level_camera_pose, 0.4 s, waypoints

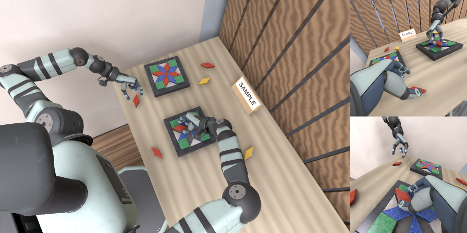R 29 853 295, -55 81 -21, -35 0 94, 14, tips 13 21 104, 13 56 105, 6 38 52, -8 36 46. L -178 839 440, 22 81 -54, -93 1 -37, 31, tips 13 -9 104, 12 -69 105, 5 -37 62, -8 -34 55. Base. Camera 906, 0 93 37, 100 0 0
R507713324445581479465500594014t500500500i500500500m500500500r500500500 L456710360522581446407501463031t500500500i500500500m500500500r500500500 B500500500

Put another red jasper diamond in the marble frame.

R507713324445581479465500594000t501511497i502488497 L455719361523581446408500461031t500499500
